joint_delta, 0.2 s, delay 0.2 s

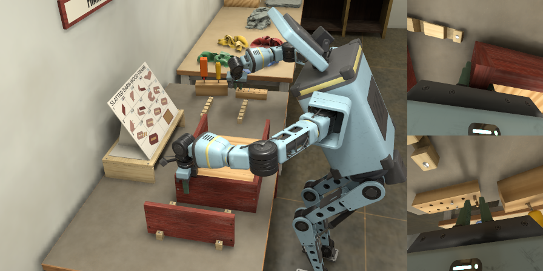R joints 115 41 -95 80 62 -97 -61, 613 -383 71, 8 -49 -87, 98 18 -1, 20. L joints 122 71 -100 83 -88 82 21, 511 529 73, 1 0 -100, 17 -99 0, 19. Torso joints 368. Base. Camera -59 1610 1117, 35 -76 -55, -92 -39 -3

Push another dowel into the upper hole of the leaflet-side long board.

R484502497486489522493500 L500500500500501500499481 B500500500
